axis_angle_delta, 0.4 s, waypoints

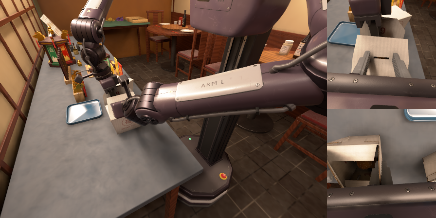R 467 -136 859, -18 12 -98, 1 -99 -12, 1. L 451 -46 899, 1 -88 -47, -100 -1 0, 46. Base. Camera 544 431 1237, -39 -69 -61, -88 48 2

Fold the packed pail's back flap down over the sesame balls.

right position: 0.0 0.0 0.0; rotation: -0.28 -0.24 0.93 0.1; gripper: 0.0
left position: 0.0 0.4 -2.3; gripper: 4.6
base: 0.0 0.0 0.0
